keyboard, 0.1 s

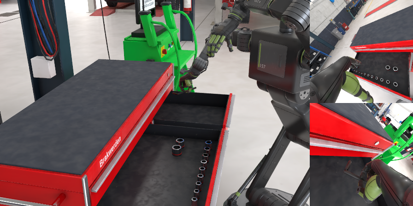R 153 749 1940, 0 100 1, -54 -1 84, 0, tips 17 35 106, 20 55 108, 6 45 63, -10 43 56, -22 42 51. L 261 385 1466, 0 100 0, 87 0 49, 96, tips 15 12 123, 21 -106 124, 4 -106 125, -13 -107 122, -28 -104 102. Camera 1606, -1 38 92, 100 3 0

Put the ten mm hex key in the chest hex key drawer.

R> d3 f23 e1 x1
